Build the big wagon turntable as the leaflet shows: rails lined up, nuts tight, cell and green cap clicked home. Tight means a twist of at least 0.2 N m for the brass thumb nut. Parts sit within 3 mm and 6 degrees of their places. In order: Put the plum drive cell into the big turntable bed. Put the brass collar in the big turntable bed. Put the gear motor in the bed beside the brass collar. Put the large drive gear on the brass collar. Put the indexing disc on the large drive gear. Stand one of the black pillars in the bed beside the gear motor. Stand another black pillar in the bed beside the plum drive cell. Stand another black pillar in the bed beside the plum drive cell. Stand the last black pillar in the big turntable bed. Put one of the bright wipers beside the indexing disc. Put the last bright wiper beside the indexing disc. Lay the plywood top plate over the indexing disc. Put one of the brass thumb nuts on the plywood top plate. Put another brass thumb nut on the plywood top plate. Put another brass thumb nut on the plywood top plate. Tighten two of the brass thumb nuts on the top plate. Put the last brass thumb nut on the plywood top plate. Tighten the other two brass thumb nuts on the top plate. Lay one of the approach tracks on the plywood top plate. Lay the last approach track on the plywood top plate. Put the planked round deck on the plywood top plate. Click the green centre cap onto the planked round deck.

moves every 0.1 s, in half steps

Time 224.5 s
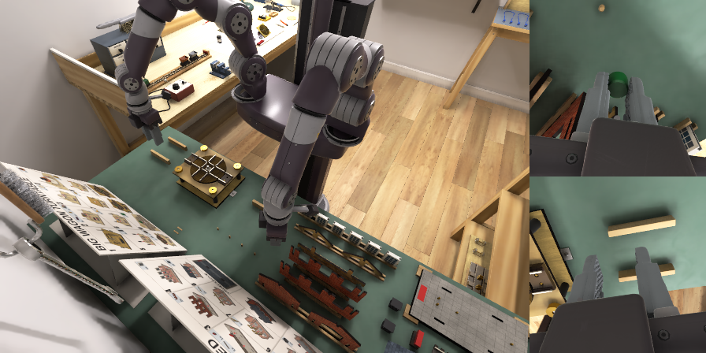C550 R402656421501600500417501555035e443548445 L505669338500600499506501600020e529557372

L450430558500480500500
L437460574503474500500
L428482582503472500500
L424494587503470500500
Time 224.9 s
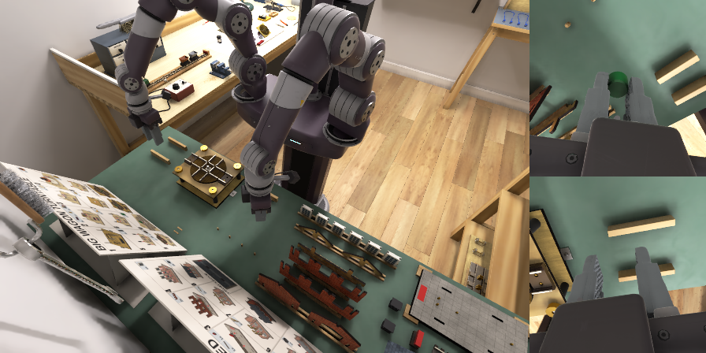C550 R402656421501600500417501555035e443548445 L492660352501600499488501599020e526551383

L424498587501470502500
L427500587501470502500
L426500589501470502500
L424500587501470502500
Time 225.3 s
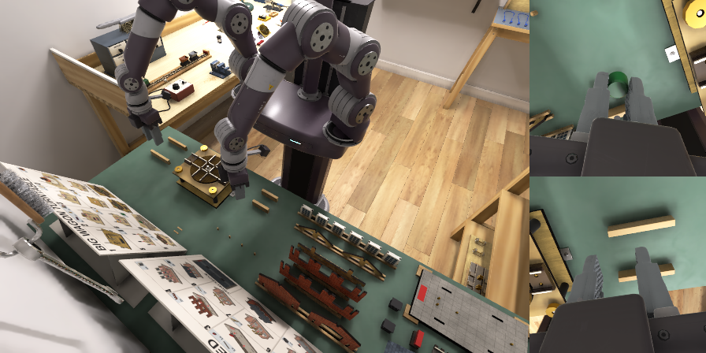C550 R402656421501600500417501555035e443548445 L475659370501600499466501594020e517552392

L424500587501470502500
L426500589503470503500
L427500587503472503500
L433500579501474502500
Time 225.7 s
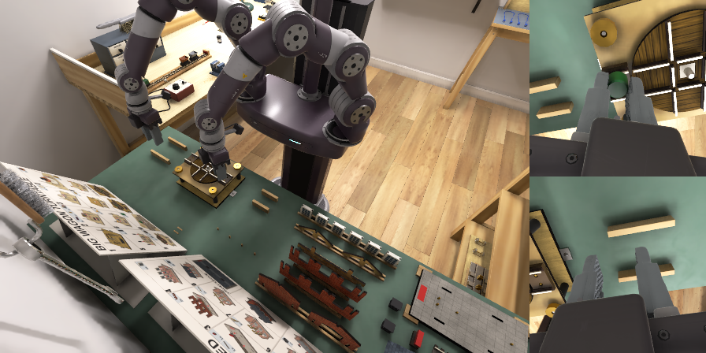C550 R402656421501600500417501555035e443548445 L459659388501600499447501585020e508556401

L443500569501476502500
L454498551501482502500
L468500537501488502500
L485500520501492502500
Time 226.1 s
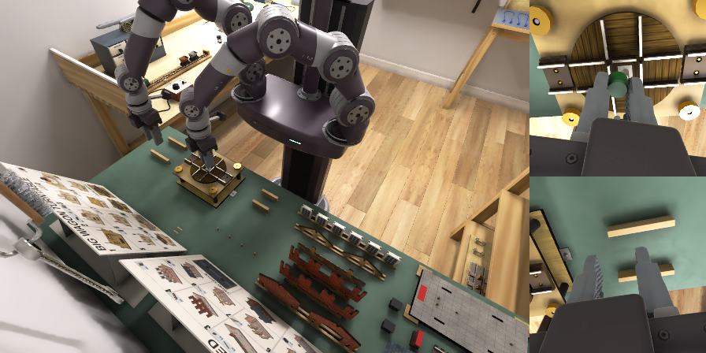C550 R402656421501600500417501555035e443548445 L448660400501600500436501577020e502560407

L496500508
L501498502
hold
hold
L503506500
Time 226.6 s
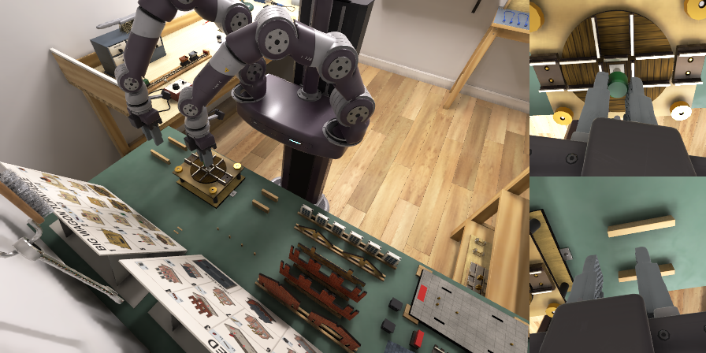C550 R402656421501600500417501555035e443548445 L448660401500600500435500576020e502560407

L504512502
L504512502
L503510500
L503508500
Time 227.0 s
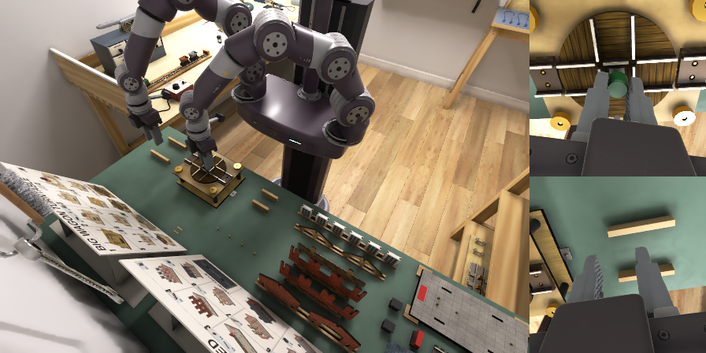C550 R402656421501600500417501555035e443548445 L448663401500600500435500576020e501561407

L503506500
L503506500
L503506500
L503506500
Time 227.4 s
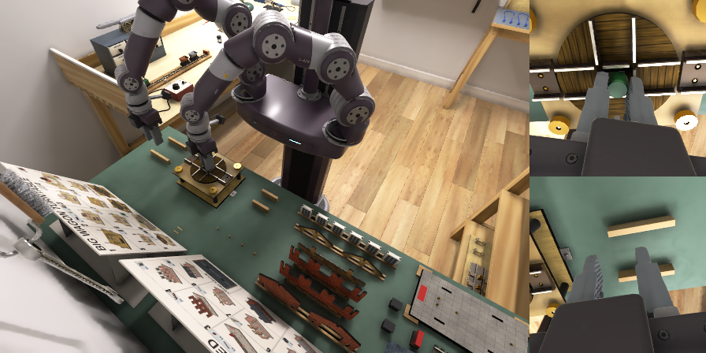C550 R402656421501600500417501555035e443548445 L448664401500600500435500576020e500562407

L503506500
L503506500
L503510500
hold
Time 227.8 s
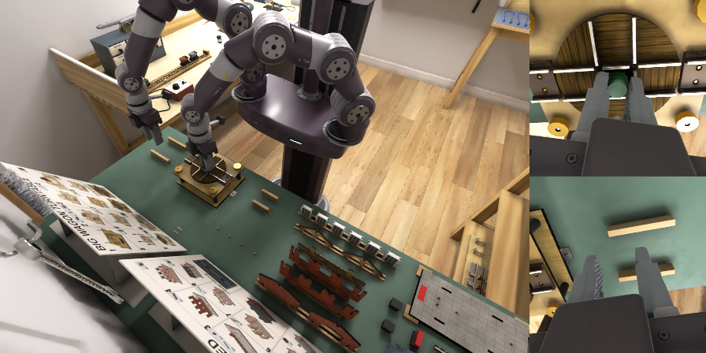C550 R402656421501600500417501555035e443548445 L448665401500600500435500576020e500563407

hold
L503504500500500500510
L503498500
R502498499
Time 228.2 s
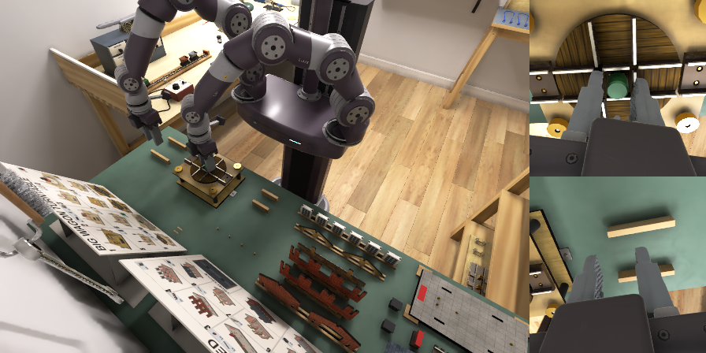C550 R401656421501600500417501555035e443549445 L448665401500600500435500576030e500563407

L503492500
L503480500
L503462500
L509444495
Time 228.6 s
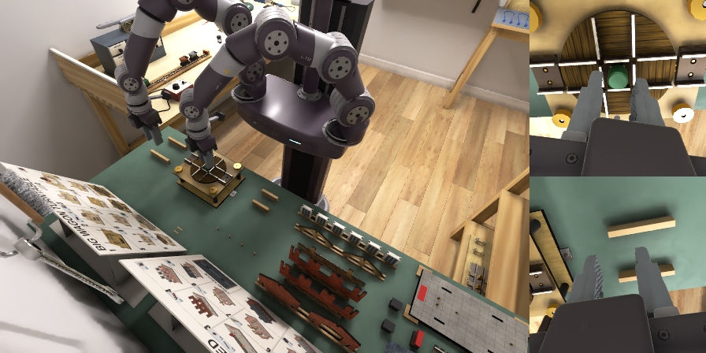C550 R402656421501600500417501555035e443548445 L448660401500600500435500576030e502560407

L518430490500500500507
L538430476
L557440462499500498508
L571460451
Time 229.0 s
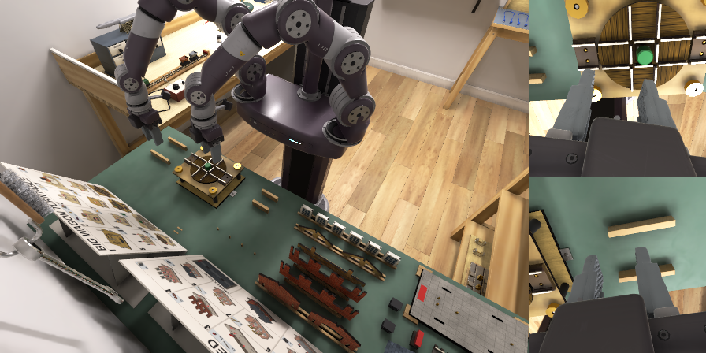C550 R402656421501600500417501555035e443548445 L457646394499600500435500576045e512551405

L578480447500500500507
L583492443
L581496445500500497506
L574498451
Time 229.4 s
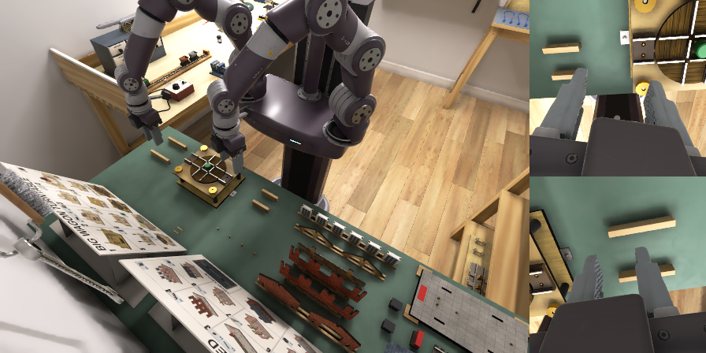C550 R402656421501600500417501555035e443549445 L474645383500600501435499576058e523544401

L563498457499500498500
L550500469
L536500478
L519500489
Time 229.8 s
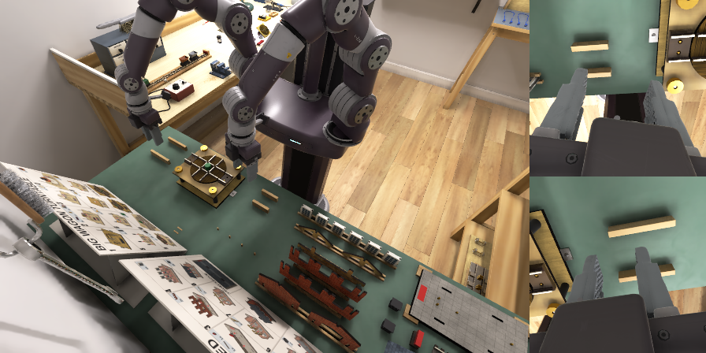C550 R402656421501600500417501555035e443549445 L483645377500600500435500576058e529542400

L507498496499500498503
hold
hold
hold
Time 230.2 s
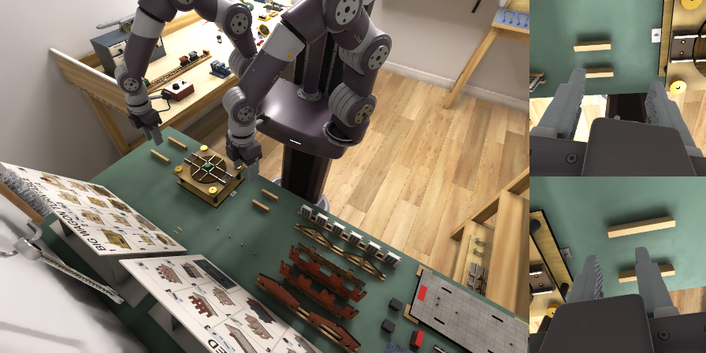C550 R402656421501600500417501555035e443549445 L483645377500600500435500576061e530542399

hold
hold
hold
hold
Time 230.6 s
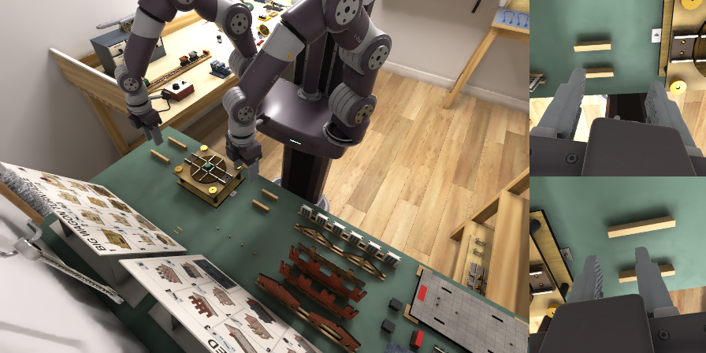C550 R402656421501600500417501555035e443549445 L483645377500600500435500576061e530542399

hold
hold
hold
hold
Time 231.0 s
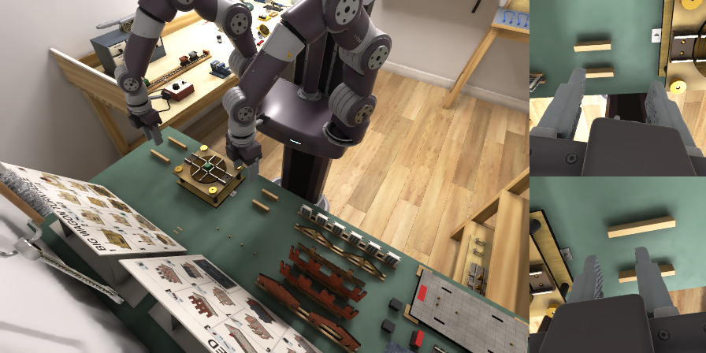C550 R402656421501600500417501555035e443549445 L483645377500600500435500576061e530542399

done
